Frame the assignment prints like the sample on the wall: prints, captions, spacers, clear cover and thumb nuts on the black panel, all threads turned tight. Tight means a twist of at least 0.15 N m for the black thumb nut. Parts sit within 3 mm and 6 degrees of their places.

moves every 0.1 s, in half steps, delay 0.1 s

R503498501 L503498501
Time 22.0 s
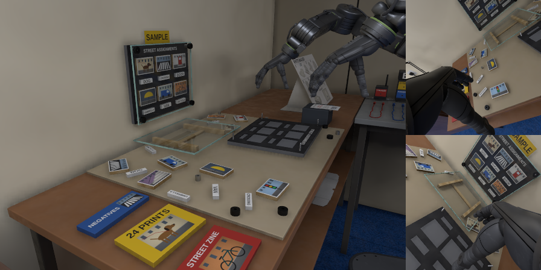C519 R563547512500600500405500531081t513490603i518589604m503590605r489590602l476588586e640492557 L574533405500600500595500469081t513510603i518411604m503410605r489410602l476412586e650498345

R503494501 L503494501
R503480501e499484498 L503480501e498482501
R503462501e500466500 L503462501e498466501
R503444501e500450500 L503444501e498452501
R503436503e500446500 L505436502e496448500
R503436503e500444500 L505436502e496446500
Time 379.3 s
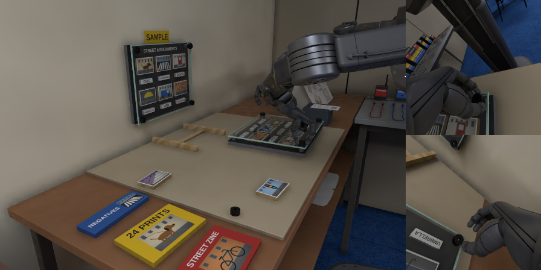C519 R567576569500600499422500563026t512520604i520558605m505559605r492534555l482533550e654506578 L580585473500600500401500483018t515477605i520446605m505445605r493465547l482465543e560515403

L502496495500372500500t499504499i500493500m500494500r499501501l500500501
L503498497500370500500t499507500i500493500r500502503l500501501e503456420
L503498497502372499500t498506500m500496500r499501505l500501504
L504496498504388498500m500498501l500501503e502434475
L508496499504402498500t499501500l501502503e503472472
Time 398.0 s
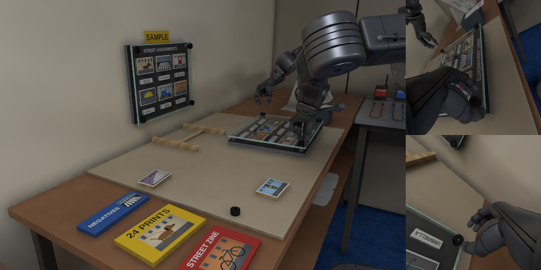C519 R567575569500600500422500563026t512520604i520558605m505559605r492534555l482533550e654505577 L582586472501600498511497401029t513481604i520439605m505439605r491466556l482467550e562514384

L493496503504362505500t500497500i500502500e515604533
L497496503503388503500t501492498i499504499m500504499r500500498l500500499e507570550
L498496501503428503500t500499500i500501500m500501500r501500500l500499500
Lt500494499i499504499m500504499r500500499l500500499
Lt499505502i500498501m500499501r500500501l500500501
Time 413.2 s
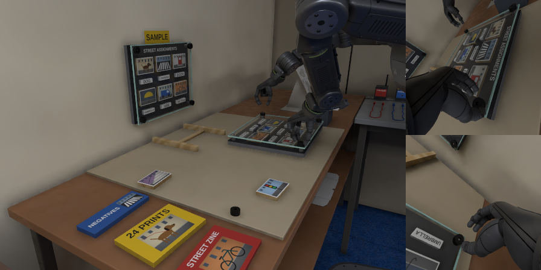C519 R567576569500600500422500563026t512520604i520558605m505559605r492534555l482533550e654506578 L580585474500600501553500415029t513481604i520439605m505440605r492466556l482467550e559498403

Lt501483496i499509499m500508498
L502498499501486502500t500503501i500498501m500498501r500500501l500500501
Lt500507502i501496501
Lt500508502m501495502
Lt500505501m500498501r500500501
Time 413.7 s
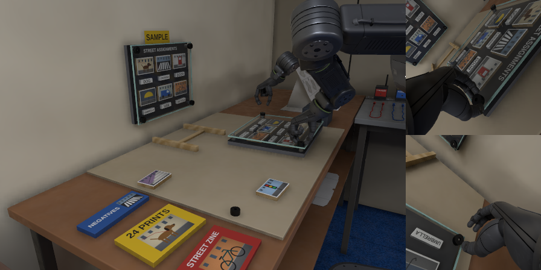C519 R567576569500600500422500563026t512520604i520558605m505559605r492534555l482533550e654506577 L580585473500600500572500431024t513478605i520442605m505442605r492466555l482467550e559502404

Lt500496500i500502500m500502500
L502502499t500492499i500505500m500506499
L502506499
Li500505500m500505500
L501504497500504500500t500493498i499502499m500502499
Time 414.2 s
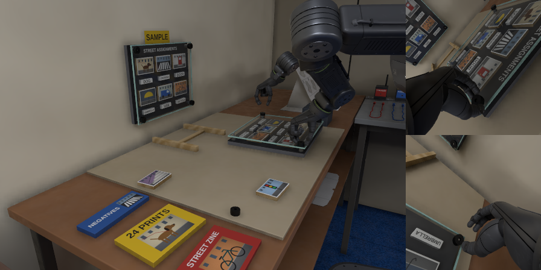C519 R567575569500600500422500563026t512520604i520558605m505559605r492534555l482533550e654506578 L580586473500600500572500431018t513476605i520446605m505446605r492466555l482467550e559502405

L501502497500532500500t502482494i499506498m500506497r500500498l501500498e500502471
L501500497500566500500t503473488i498511495m499511494e500496441
Re497500499 L499500498500594500500t503473488m499512495r500500497e503486433
L499500498502610499500t502473488i499511496m499512495l501500498
L499498498502614499500t500474489i499509497r500500498
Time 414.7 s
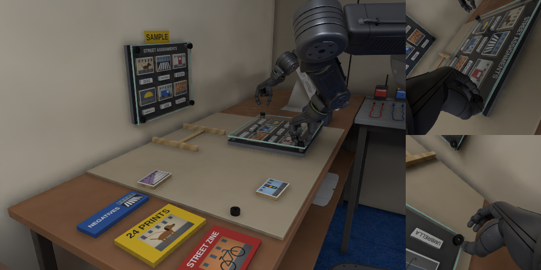C519 R567575569500600500422500563026t512520604i520558605m505559605r492534555l482533550e654506577 L580586473500600499544499410012t515472604i519449604m504447604r492466553l483467548e559500396

L497498499502614499500t499475489m501513495r500500498l500500498
L497498499502602499500r500500498l500500498
L496496502503590501500t498477490i499506498m501511495r500500498
L498496501503570501500t497479491i499504498m500509496r500500498l500500498e514450560
L498498501500554500500t496481493i499503499m499508497r500500498l500499498e507478541
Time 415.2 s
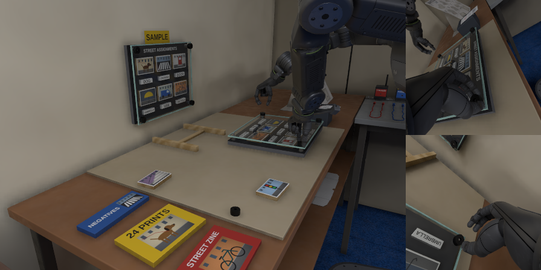C519 R567575569500600500422500563026t512520604i520558605m505559605r492534555l482533550e654506577 L580586473500600500474500403012t516473604i520450604m505447604r492467550l482467545e562485406

L498498501498542501500t495482493i499502499m500507497r500499498
L498500501496538502500i499502500
L498498501498536501500t495484494m500506497l500499499
L498498501500548500500t495482493m500507497r499499499
L499498503500562500500i499504499m500508497e497520519
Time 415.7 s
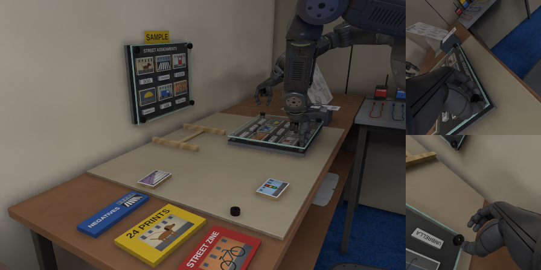C519 R567575569500600500422500563026t512520604i520558605m505559605r492534555l482533550e654506577 L580586473500600500447500415013t515473604i520449604m505447604r492466548l482466543e562484409

L500498504500576500500e494534516
L500498504500584500500e490550513
L500498504501586502500e490558511
L500498504501588502500t494482493i499502499m500507497r500499499l500499500e490566513
L500498504501588502500e493572519
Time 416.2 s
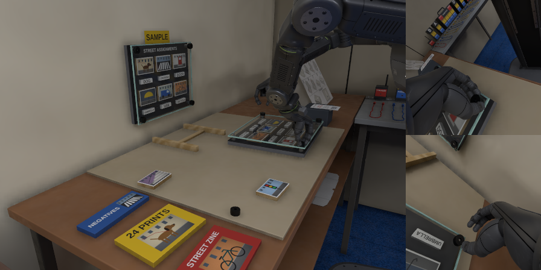C519 R567575569500600500422500563026t512520604i520558605m505559605r492534555l482533550e654506577 L580586473501600500411501455013t515474604i520450604m505447604r491465547l482465543e561493412

L501498506500586500500e496572521
L501498506500568500500e499558522
hold
L502498505t494481492i499505498m499509496
Lt494480492i499506498m499510496
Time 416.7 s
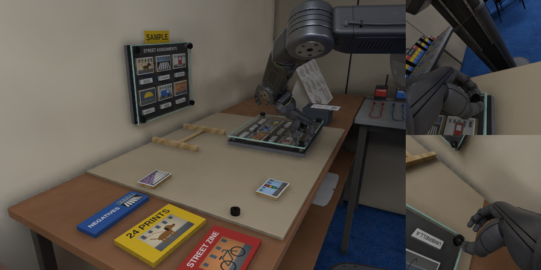C519 R567575569500600500422500563026t512520604i520558605m505559605r492534555l482533550e654505577 L579586473501600500400501500013t515473604i520449604m506446605r491464547l482465543e560503414

Lt494479491m499511495
Lt494478491i499506498
Lt496485495i499504499m500508497
Lt499497499i500501500m500502499
Lt500501500i500499500m500499500
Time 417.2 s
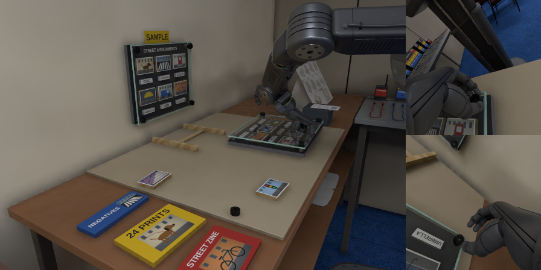C519 R567575569500600500422500563026t512520604i520558605m505559605r492534555l482533550e654505577 L579586473501600500400501501013t514473604i520449604m505446605r491464547l482465543e560503415

Lt500501500i500498500m500498500
Lt499502500i499498500m500498500
Lt498502500i499498500m500497500
Lt498502499m500498500
Lt498501499i500498499m500499500
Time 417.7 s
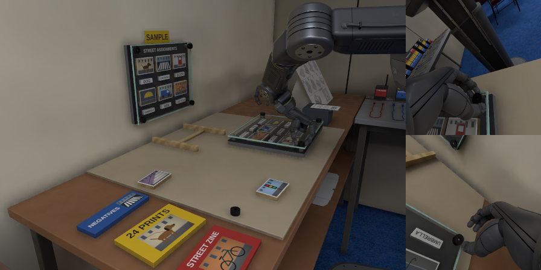C519 R567576569500600499422500563026t512520604i520558605m505559605r492534555l482533550e654505578 L580586474501600500400501501021t515477604i520445605m505443605r491464547l482465543e560503415

Li500499500
Lr500501501l500501501
Lt499501501i500499501r500502503l501502502e499510498
Re497502499 Lt499502501i500498501m500499501r500501505l500501502e498532486
Ll501501505e497558473
Lr500500502e499574468
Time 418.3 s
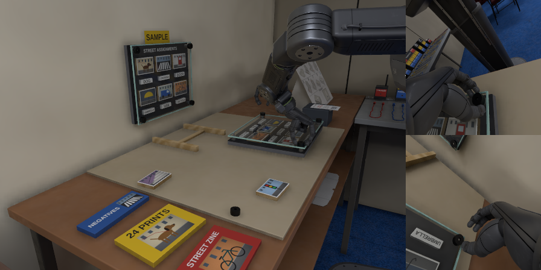C519 R567576569500600499422500563026t512520604i520558605m505559605r492534555l482533550e654506578 L580586474501600500400501501025t513479604i520443605m505442605r491466550l482466545e560506413

Li500499500m500499500r500500503l500500502e502578466
L500498496501468502500t500503500i500496500m500497500l500500501e502560446
L500494496499424503500l500500501
L500494496499386503500r500500502
L502494495500366500500l500500501
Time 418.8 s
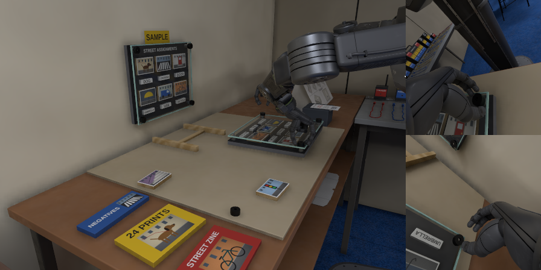C519 R567576569500600499422500563026t512520604i520558605m505559605r492534555l482533550e654505577 L580586473499600499402499479031t513482604i520439606m505439606r491466554l482467549e560516400

L503496497502362499500
L504496498504368498500
L504496500504394498500
Re496498500 L509494500505426498500e501460482
L511494500505454496500e508522468
